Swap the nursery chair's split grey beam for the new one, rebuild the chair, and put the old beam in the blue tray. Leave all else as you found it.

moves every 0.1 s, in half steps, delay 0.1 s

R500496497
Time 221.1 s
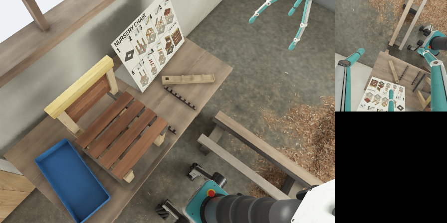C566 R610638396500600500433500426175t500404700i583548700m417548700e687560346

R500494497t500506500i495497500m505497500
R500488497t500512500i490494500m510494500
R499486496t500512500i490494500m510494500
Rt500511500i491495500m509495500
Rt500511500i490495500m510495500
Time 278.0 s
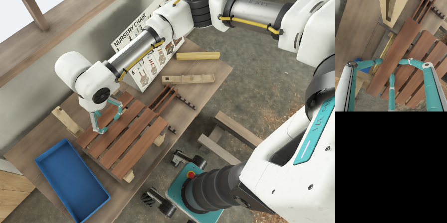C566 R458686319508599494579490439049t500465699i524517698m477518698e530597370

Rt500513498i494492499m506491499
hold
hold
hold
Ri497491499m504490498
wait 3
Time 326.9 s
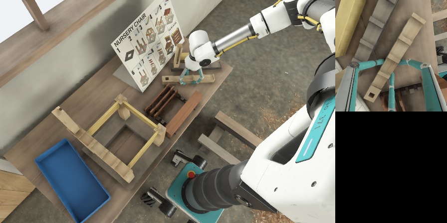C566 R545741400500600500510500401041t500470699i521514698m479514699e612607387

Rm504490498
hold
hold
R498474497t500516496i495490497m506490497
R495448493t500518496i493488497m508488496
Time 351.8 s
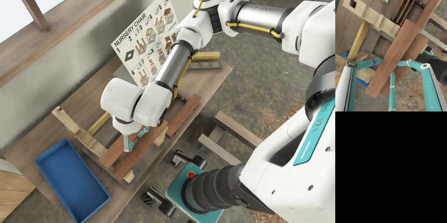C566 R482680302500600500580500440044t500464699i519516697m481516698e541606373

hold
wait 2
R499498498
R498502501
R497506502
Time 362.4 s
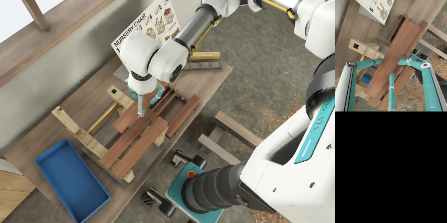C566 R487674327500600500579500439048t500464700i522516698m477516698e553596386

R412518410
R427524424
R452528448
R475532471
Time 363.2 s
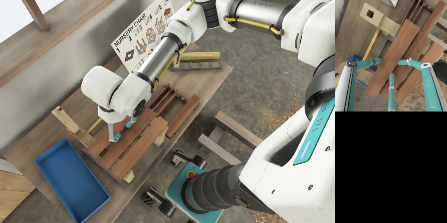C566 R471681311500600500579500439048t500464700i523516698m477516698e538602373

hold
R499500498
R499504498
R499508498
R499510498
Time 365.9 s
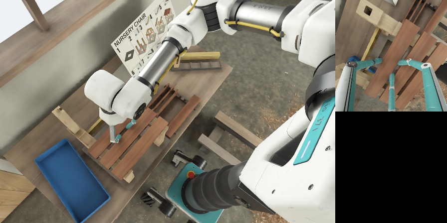C566 R471686311499600500579501439047t500464699i522516697m478516697e538604373

R500500497t500507499i498496500m502496500
R499498498t500501500i500499500m500499500
Rt500499500i501500500m499500500
Rt500498500i502501500m498501500
Rt500498500i503501500m497501500
Rt500497500i504502500m496502500
Rt500499500
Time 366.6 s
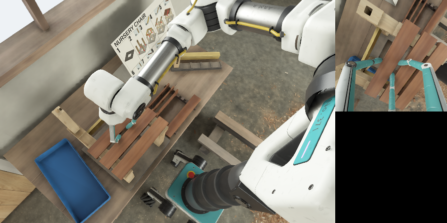C566 R471686312500600500579500439050t500462700i522517697m478517697e538604373

Rt500501500i505502501m496502501
Rt500502500i505502501m495502501
R502494499i506502501
R504482499m494502501
R511468505i507502501m493502501
R531460520t500498500i514505502m487504502
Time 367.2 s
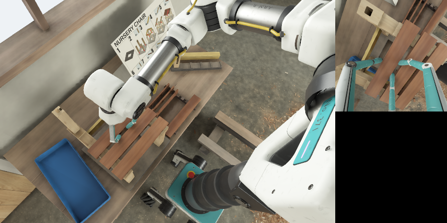C566 R471685312500600500579500439051t500462700i523517697m476518697e538603373

R552458536i514505502m487505502
R575462555i508503501m493502501
R592466568i500499500m500499500
R603474574i497498500m503498500e605468570
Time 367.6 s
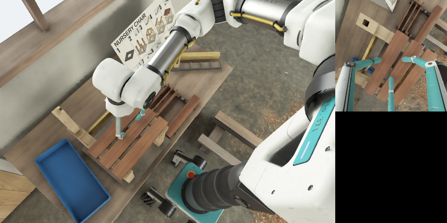C566 R478679317499600500579501439072t500460700i538522699m462522699e545600379

R607480576i497498500
R611490574
R609502572
R608524566500500497500
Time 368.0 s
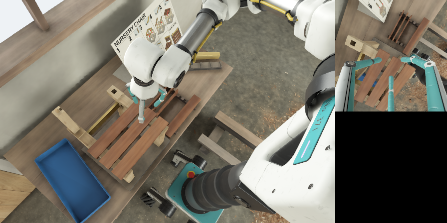C566 R495676330499600500579501439068t500460700i535520699m465520699e563595391

R603546557
R593572545
R582594533
R572608523
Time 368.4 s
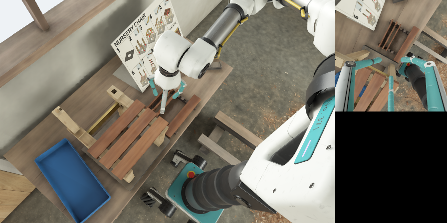C566 R512682340500600500579500439067t500460700i535520699m465520699e584595395

R566614515
R564616511
R564616511
R564618511
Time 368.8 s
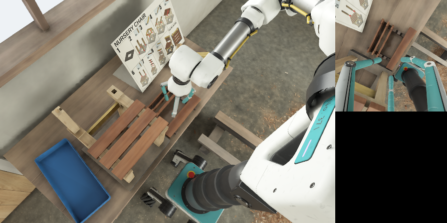C566 R525703344500600500579500439067t500460700i535520699m465520699e596601392

R562616512
R556610510
R547600508
R532580504
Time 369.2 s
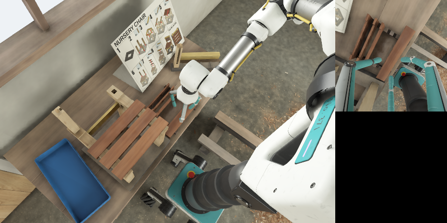C566 R534720346500600500579500439067t500460700i535520699m465520699e601606390

R518560502
R507534500
R504516499500500500500
hold
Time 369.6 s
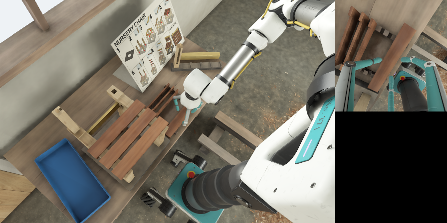C566 R538732347500600500579500439067t500460700i535520699m465520699e602610387

R500498497
hold
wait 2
R499508498
R499518498
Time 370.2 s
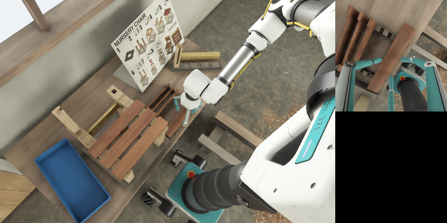C566 R538733347500600500579500439067t500460700i535520699m465520699e602610387

R499524498
R499524498
R499516498
R500508497
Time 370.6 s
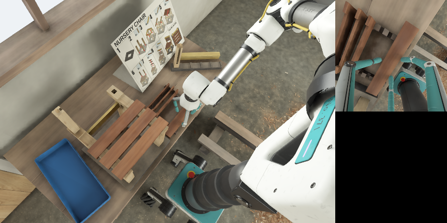C566 R538736347500600500579500439067t500460700i535520699m465520699e601612386

R500502497501500502500
Rt500503500i498499500m502499500
Rt500508500i493496500m507496500
Rt500512500i490494500m510494500
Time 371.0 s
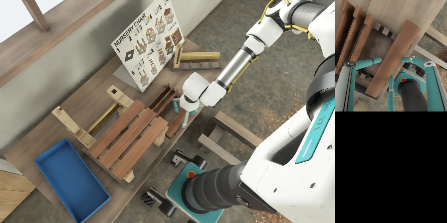C566 R538737347500600500579500439067t500461700i535520699m465520699e601612386

Rt500505500i495497500m505497500
Rt500504499i498497499m502497499
Rt500509497i494493497m506493497
Rt500512497i490491497m510491497
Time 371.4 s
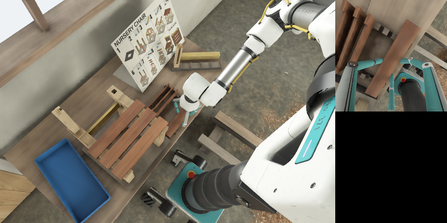C566 R538737347500600500579500439056t500465700i529519700m471518700e601612386

Ri491491497
Ri493491498m506492498
Rt500511498i496491499m504491499
Ri497491499m503491499
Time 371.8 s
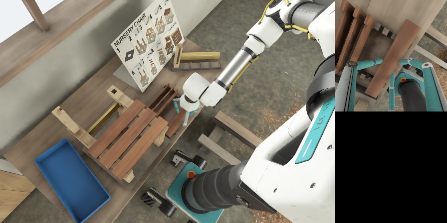C566 R538738347500600500579500439051t500465699i525517698m475517698e601612386

hold
Ri497490498m503490498
R500484500
R498464501
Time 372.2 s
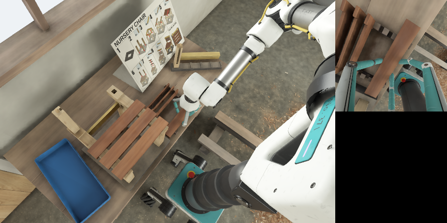C566 R538738347500600500579500439051t500465699i525517699m475517699e601612386

R493434507i498491499m501491499e511460522
R486406515
R480386524i492494498m508494498
R476374529
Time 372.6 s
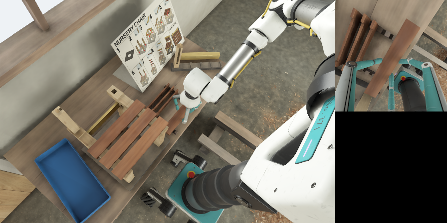C566 R537729349499600500579501439051t500464699i526516699m474516699e602608389

R473368531
R471366532
R470366531i496492498m504492498
R470366531
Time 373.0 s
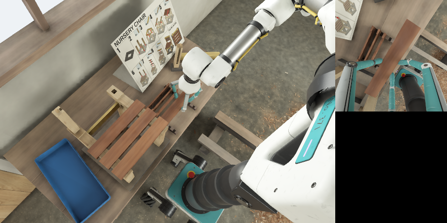C566 R532708354499600500579501439048t500465699i523517698m477517698e605597393

R466368524
R456372514i497491499m503492499
R441388495e458460517
R421408475
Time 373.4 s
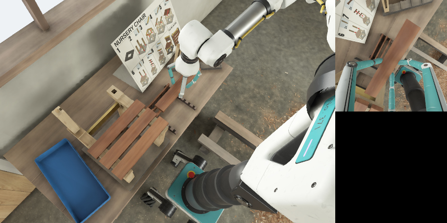C566 R527687359499600500579501439048t500464699i523516698m477516698e605587397

R403434453i494494498m505494498
R391454439
R385472430
R382484426
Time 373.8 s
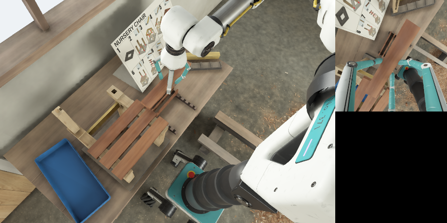C566 R510674352500600500579500439048t500465699i522517698m478517698e584587398

R382494422
R383498421
R385502420i496492498m504493498
R386504421e377512447
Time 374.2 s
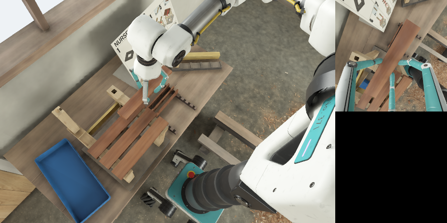C566 R492673341500600500579500439048t500465699i522517698m478517698e566590393

R386508421
R386512421i496494499
R392516427
R406520436
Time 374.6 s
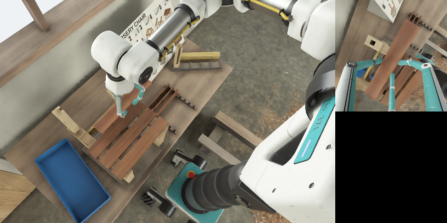C566 R473674329501600500579500439048t500464699i522517698m478517698e545592384

R431524451
R461530469
R482526485
R497516495
